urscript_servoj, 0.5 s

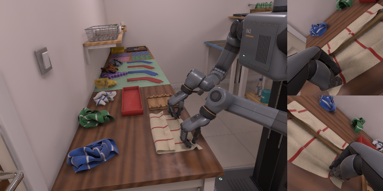R joints 8 25 -50 118 -7 -82 56, 457 -56 817, -3 0 -100, 100 3 -3, 0, tips 17 41 125, 24 53 126, 6 52 125, -13 47 121. L joints 3 48 -47 128 1 -74 64, 444 153 817, -1 0 -100, -100 -2 1, 7, tips 16 -31 125, 24 -57 125, 6 -54 125, -13 -57 121. Torso joints 663. Base. Camera 632 783 1325, -1 -91 -41, -100 5 -8
servoj([0.1344, 0.4449, -0.8727, 2.0645, -0.1210, -1.4291, 0.9758]) # right
rq_move(255) # right
set_thumb([0.017, 0.041, 0.125]) # right
set_index([0.024, 0.053, 0.126]) # right
set_middle([0.006, 0.052, 0.125]) # right
set_ring([-0.013, 0.047, 0.121]) # right
servoj([0.0570, 0.8350, -0.8197, 2.2377, 0.0097, -1.2840, 1.1224]) # left
rq_move(235) # left
set_thumb([0.016, -0.031, 0.125]) # left
set_index([0.024, -0.057, 0.125]) # left
set_middle([0.006, -0.054, 0.125]) # left
set_ring([-0.013, -0.057, 0.121]) # left
set_torso([0.663])
set_base([0.000, 0.000, 0.0000])

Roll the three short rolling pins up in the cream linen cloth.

servoj([0.1341, 0.4445, -0.8724, 2.0567, -0.1176, -1.4266, 0.9761]) # right
set_thumb([0.021, 0.072, 0.111]) # right
set_index([0.022, 0.034, 0.118]) # right
set_middle([0.006, 0.042, 0.120]) # right
servoj([0.0634, 0.8299, -0.8218, 2.2198, 0.0082, -1.2764, 1.1214]) # left
rq_move(255) # left
set_thumb([0.018, -0.050, 0.120]) # left
set_index([0.023, -0.044, 0.123]) # left
set_middle([0.006, -0.045, 0.123]) # left
set_ring([-0.012, -0.047, 0.121]) # left
